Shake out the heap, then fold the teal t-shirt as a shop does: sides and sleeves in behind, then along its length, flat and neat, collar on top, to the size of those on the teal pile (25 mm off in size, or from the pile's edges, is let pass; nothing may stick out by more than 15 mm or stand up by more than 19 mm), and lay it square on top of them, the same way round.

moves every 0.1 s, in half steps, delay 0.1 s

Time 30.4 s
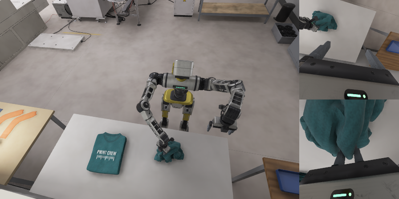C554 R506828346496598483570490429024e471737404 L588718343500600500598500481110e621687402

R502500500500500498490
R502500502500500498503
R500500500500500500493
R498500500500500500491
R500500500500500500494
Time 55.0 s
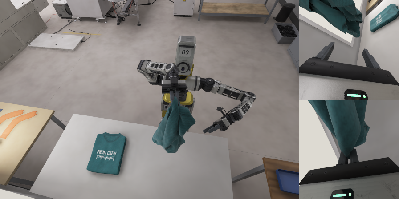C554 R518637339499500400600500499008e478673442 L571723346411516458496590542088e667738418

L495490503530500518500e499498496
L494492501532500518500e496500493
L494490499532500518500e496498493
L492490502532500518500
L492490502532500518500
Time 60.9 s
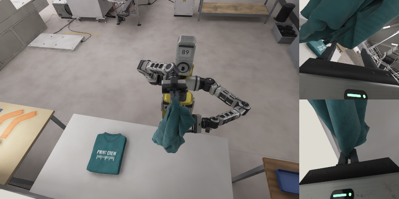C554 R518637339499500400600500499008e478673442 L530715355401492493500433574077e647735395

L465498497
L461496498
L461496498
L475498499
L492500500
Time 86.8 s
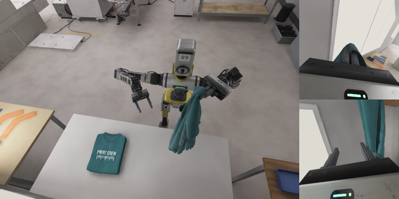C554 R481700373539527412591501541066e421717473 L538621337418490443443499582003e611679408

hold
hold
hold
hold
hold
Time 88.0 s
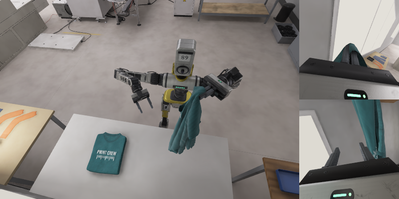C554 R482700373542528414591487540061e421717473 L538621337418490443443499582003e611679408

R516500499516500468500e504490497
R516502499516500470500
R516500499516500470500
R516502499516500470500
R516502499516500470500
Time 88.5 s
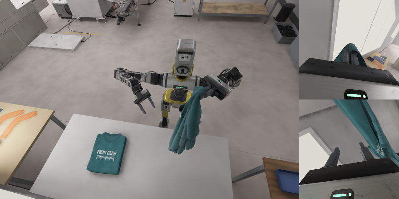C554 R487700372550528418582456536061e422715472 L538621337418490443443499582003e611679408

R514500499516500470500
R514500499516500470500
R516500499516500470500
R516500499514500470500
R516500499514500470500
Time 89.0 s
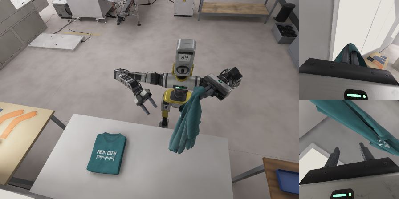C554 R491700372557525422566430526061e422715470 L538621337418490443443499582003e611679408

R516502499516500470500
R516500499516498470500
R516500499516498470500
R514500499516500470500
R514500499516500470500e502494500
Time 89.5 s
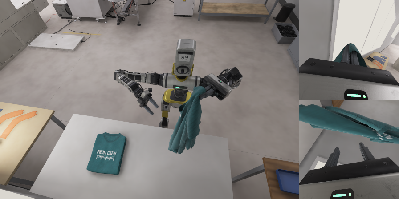C554 R495700371564520426543411514061e422716468 L538621337418490443443499582003e611679408

R514500499516500470500
R516498499514500470500
R516500497516500470500
R514500497516500470500
R514500499516500470494
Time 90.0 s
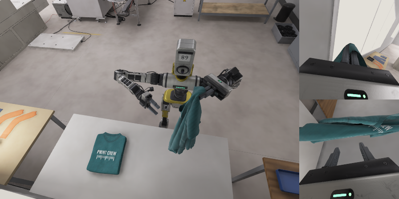C554 R499700371569511428514401498061e422715467 L538621337418490443443499582003e611679408

R514500499521498473500
R516502499526496476500
R516502499526496478500
R516502499526494478500
R514502499526494478500
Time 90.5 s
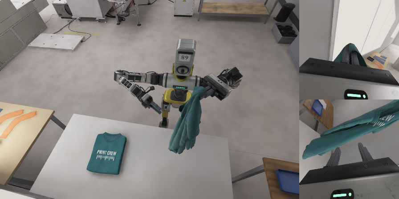C554 R504701370574511433492404475055e423715464 L538621337418490443443499582003e611679408

R514502499526494478500
R516502499526494478500
R516502497526496478500
R516500497526496478500
R516502499526494478500
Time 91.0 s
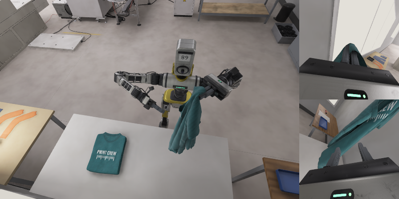C554 R507701370578512439476415453055e424714461 L538621337418490443443499582003e611679408

R514502499526494478500
R514500497526494478500e505494487
R516500497528494478500
R516500499526494478500
R516502497526496478500
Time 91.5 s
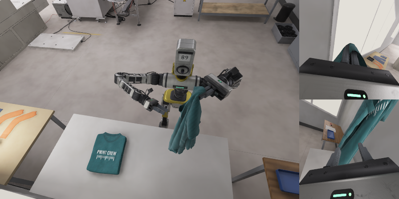C554 R512701369584510446464436432055e425713457 L538620337418490443443499582003e611679408

R516502497526496478500
R514500497526494478500
R514500497526494478500
R516500497526494478500
R516500497526494478500
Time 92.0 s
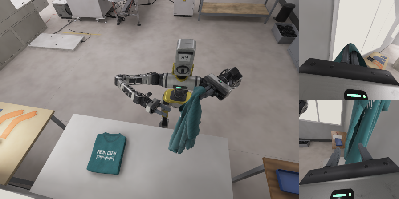C554 R516702368588505453457463417055e426714452 L538621337418490443443499582003e611679408

R514500497526494478500
R514500497528496478500
R515500495528496478500
R514500497524494479500
R508500498514496487500
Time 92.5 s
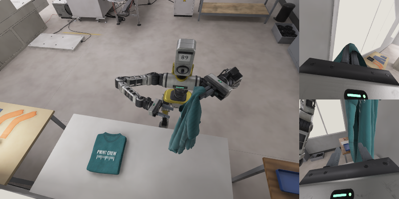C554 R520702367590498457457495410055e427716448 L538620337418490443443499582003e611679408

R502500500
hold
R500500500500500500500
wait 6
R511500492500500500489
R521498483
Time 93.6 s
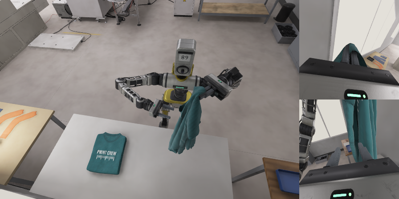C554 R520702367591496458458500409055e427718447 L538621337418490443443499582003e611679408

R526498478
R528498480e517484476
R527498480e518484478
R527498482e517490476
R529498484e517494476
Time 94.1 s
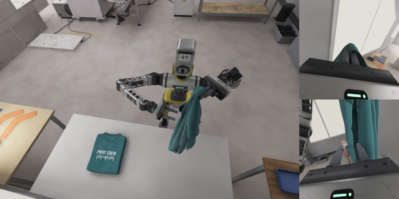C554 R527701362591496459459500409044e432715440 L538620337418490443443499582003e611679408

R530498486e517494476
R530498486e517496476
R530498486
R532500485
R530500486
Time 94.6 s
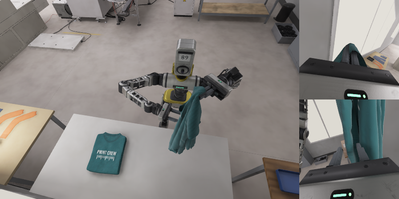C554 R536701358591496458458500409044e438713432 L538621337418490443443499582003e611679408

R519500492
hold
hold
hold
hold
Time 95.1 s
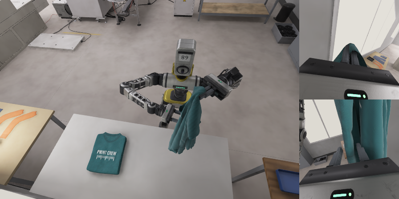C554 R539701356591496458458500409044e439713430 L538620337418490443443499582003e611679408

hold
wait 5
R500500500500502500485
hold
hold
hold
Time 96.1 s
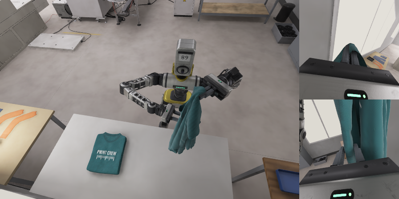C554 R539701356591496458458500409029e439713430 L538621337418490443443499582003e611679408

R500500500500500500486
hold
R500500500500498500493
R500500500500498500493
R500500500500500500495
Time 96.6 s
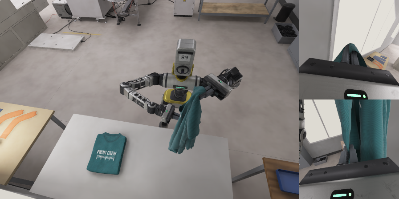C554 R539701356591496458458500409006e439713430 L538621337418490443443499582003e611679408

hold
hold
hold
hold
hold
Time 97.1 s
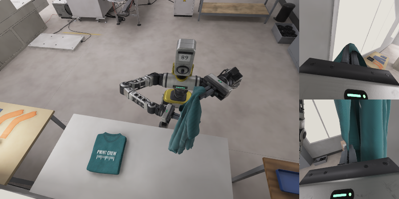C554 R539701356591496458458500409003e439713430 L538621337418490443443499582003e611679408

hold
hold
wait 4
R495498503499502504500 L506500501497500496500
R487498505498504511500 L510500500496498491500
R481498506497506513500 L515500501496496489500
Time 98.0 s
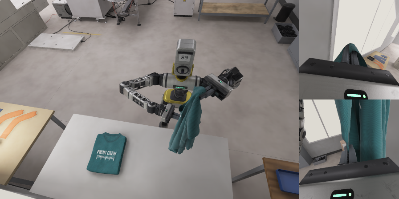C554 R538701356590498457457499410003e439712431 L539621337418491443443501582003e611679408

R479498506497506513500 L513502501495496487500
R478498504497508513500 L516504499495496487500
R478498504495508515500 L516506499495496485500
R475496505495508517500 L518506500495496485500
R473494508495508517500 L517506503495496485500
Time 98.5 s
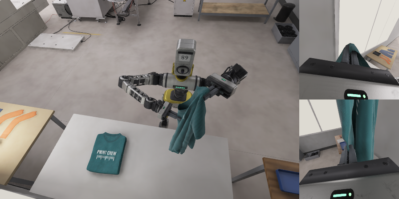C554 R533700358587508451452489413003e438704438 L543622337420499441441512580003e610678410

R473494508495510517500 L518506500492496483500
R473494506496510519500 L520506500492496481500
R470492504494510520500 L520508500492494481500
R471490506494510520500 L521510502492494481500
R471490506494510522500 L523512501494494479500
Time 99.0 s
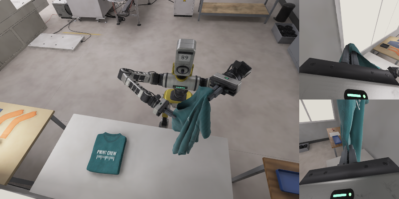C554 R525698359580520443448476418003e439695448 L548624337423508437441527576003e609677411

R471488506495510524500 L523512501492494479500
R471488506494510522500 L521514502492496479500
R469486507494512522500 L523516501492494479500
R468484505493512524500e510478531 L523518503492494479500
R468482505493512524500e507484525 L522518506491494477500
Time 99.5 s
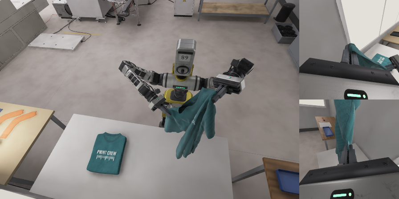C554 R515694361567533433447459426003e442685460 L555628338430519432444546570003e613676414

R468482505495512524500e509486525 L521518504491494477500
R468482505495512524500e513484524 L519520502491494477500
R470480504493512524500e512486520 L519520504491494477500
R472478504493512524500e510486518 L520522506491494477500
R472476504493512524500e511488514 L520524506493494477500
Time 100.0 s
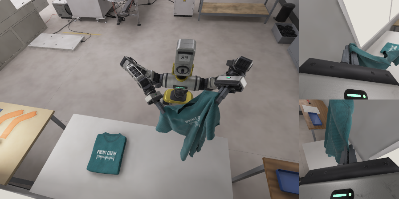C554 R508690362553541425449445434003e444682465 L560633339438526426451561563003e618675416

R474476501493512524500e511490512 L517524505491494477500
R474476501493512524500e510490510 L515524505491494477500e523496520
R474474501493512524500e509492506 L516524507491494477500
R476474503493512524500e509492504 L514526509491494477500
R478474503494512522500e509492502 L512526508491494477500
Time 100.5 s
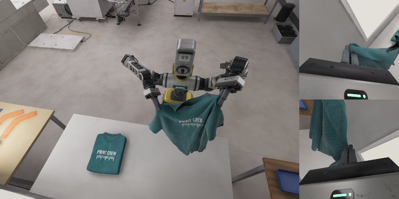C554 R501683362534545418456430443003e447680467 L564640340448532421463575555003e624675421

R480474502494510522500e508492500 L511526506494494479500
R480474500493510524500e508494498 L509526506494496479500e518508500
R480474500492512522500e509496496 L510526508492496479500e519512494
R484476499494512522500e509496494 L509526506492494479500e517512494
R484474499494510522500e509496492 L508526507492494479500e515510495
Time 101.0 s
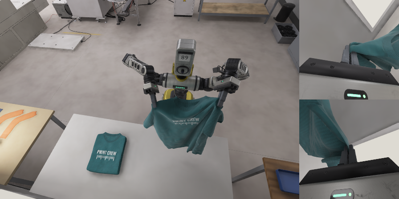C554 R495676363516545412467419452003e449678467 L567647342459536416476585547003e630676423

R484472501494510520500e506496491 L504524509494494479500e515508493
R486476501494510520500e506496489 L504524509494496481500e513510493
R489476498494510520500e508496488 L504524507494496483500e511510494
R491476498494508520500e507498486 L503524505492496483500e509510494
R490476500495508517500e507498486 L503522505492496483500e509508496
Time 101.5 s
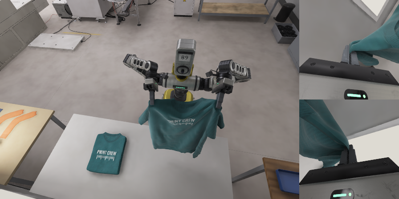C554 R492669363500542409479411459003e451677464 L568654344470536412490591541003e633679421

R490478500495508515500e508496488 L502520508494496483500e505506497
R494480499495508515500e511494492 L500518508495496485500e504504497
R494482499495508515500e511494492 L500518508495496487500e503504495
R494482499495506513500e509496492 L501518506495496487500e503506495
R496482499497506513500e509496492 L499516504496496489500e503506493
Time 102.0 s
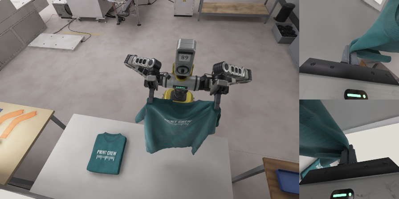C554 R489664362487537408489407464003e453676462 L569659346479535409502593536003e635680420

R496486499496506511500e508496490 L499514504496498491500e503504493
R498492498 L501508504497498495500e501502496
R500496500498500502500
L498498500500500498500
hold
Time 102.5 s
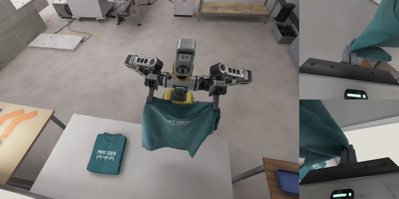C554 R489661362482534408494406466003e455676460 L569661347482534408506594533003e636681419

L500500500
hold
hold
hold
R494494501498500500500 L504492499498500500500
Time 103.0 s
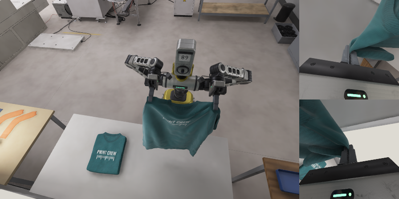C554 R489661362482534408494406466003e455676460 L568661347482534408507594533003e636681419

R490486502496500501500e491506496 L508486500496500501500
R489482504494500501500e488510492 L510482500494500501500
R488484502494500501500e491510494 L510482500494500501500
R488484502494500501500e491508496 L510482498494500501500
R490482502494500501500e491506496 L512482498492500502500e505506495
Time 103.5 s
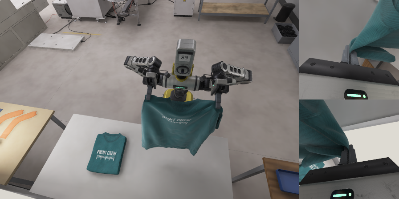C554 R486658363482530406494405470003e453677459 L571658347482531406506595530003e636681419

R488482502494500501500e491506496 L512482498e506508491
R489478498494500501500e494506489 L509480496495500503500e500506490
R490454482e513502467 L502454479
R490428463e543490452 L494430460
R490418451 L490416451
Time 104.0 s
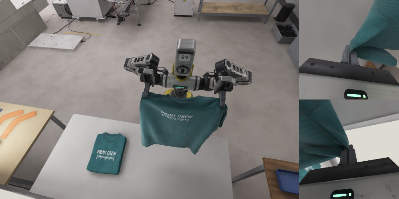C554 R483649361482527405495404474003e452679455 L573649344482526405504596526003e635682417

R491426457 L491426457
R495458477 L496456478
R500494500 L500496502
R505538525 L505538525
R509570543 L510570541
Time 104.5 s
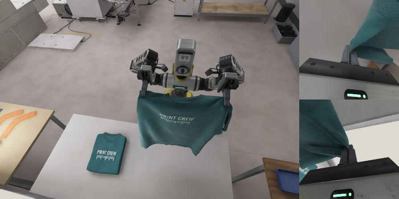C554 R482639354482526405495404474003e464675447 L571639337482526405504597526003e621677416

R510584549 L512584549
R510586549e437532529 L510586549
R510586547e443536522 L508586547
R508566537 L506568538
R504532518 L504532520
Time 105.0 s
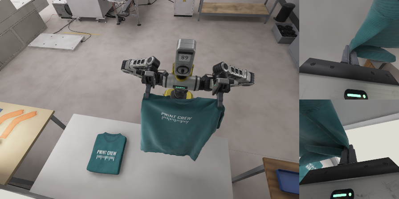C554 R485661367482526405495403475003e446683456 L574661350482525405504597525003e641685418

R499488494 L499488494
R493448469 L493446469
R490422453 L488422453
R490416451 L490414451e433464493
R492414453 L492414453e427464495
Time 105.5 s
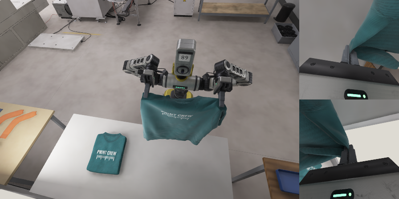C554 R483651361482527405495404473003e450681453 L572651344482527405504596527003e636683417

R493416455 L493416455
R493442469 L493444469
R496478489
R501522516 L503522516
R506560540 L508560539
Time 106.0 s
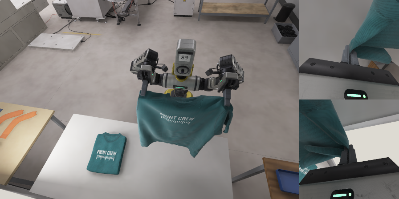C554 R482637353482527405495404474003e465676445 L571637337482526405504596526003e621676415

R508580549 L512582549
R508584549500500500500 L510586549
R510586547 L510586547
R509580543e458524533 L507578543
R505548525 L505546525
